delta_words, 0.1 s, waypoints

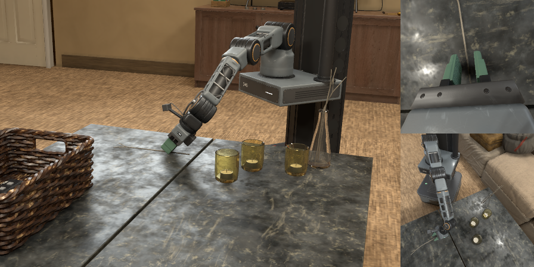R -96 610 1803, -61 77 20, 31 0 95, 28. Camera 1097, 1 30 95, 100 -2 0

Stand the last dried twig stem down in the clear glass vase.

R down 4 tipaway 0 close 4
